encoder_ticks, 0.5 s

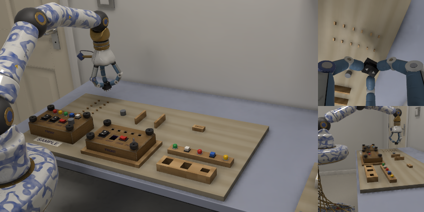R joints -21 57 -29 58 25 71 9, 663 84 102, 0 0 -100, 97 -23 0, 29, tips 0 -24 132, 19 10 133, -19 10 133. Torso joints 534. Base. Camera -598 -894 766, 77 46 -44, 48 -87 -7
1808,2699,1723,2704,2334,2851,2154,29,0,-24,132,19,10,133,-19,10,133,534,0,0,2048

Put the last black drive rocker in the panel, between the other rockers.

1793,2500,1692,3058,2308,2720,1982,11,0,-22,131,15,8,130,-15,8,130,533,0,0,2048
